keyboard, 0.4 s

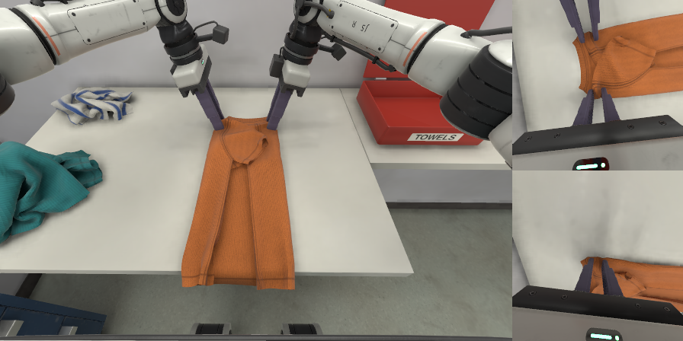R 42 374 460, -24 97 -3, 1 -3 -100, 21. L -97 374 459, 25 97 -3, 0 -3 -100, 19. Base. Head 0 52. Camera 1173, 0 78 62, 100 0 0

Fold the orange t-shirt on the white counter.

R> x4 L> x5
